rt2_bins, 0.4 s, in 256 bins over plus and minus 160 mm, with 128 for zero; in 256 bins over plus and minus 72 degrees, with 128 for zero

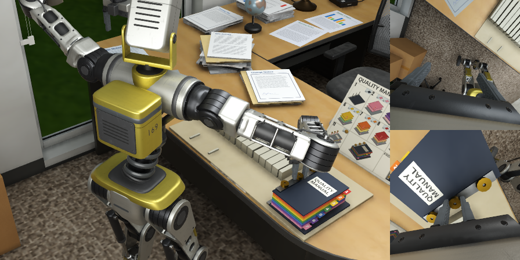R 330 -403 841, 0 0 -100, -72 70 0, 25. L 309 331 1181, 0 0 -100, 0 -100 0, 110. Base. Camera -969 -779 1972, 69 42 -59, 54 -84 2

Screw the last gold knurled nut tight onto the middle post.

0 128 128 128 128 128 128 171 128 128 128 128 128 128 0 128 128 128
